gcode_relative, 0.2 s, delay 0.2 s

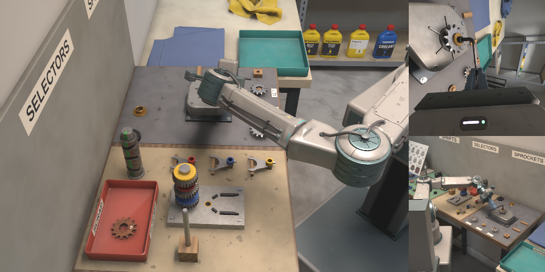R 336 -396 110, -73 -48 -49, -40 -28 87, 5. Base. Camera 994 285 809, -45 -56 -70, -77 64 -2

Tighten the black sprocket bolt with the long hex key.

G91 G1 X2.5 Y1.7 Z0.9 A0.0 B-0.1 C-2.5 S0.0
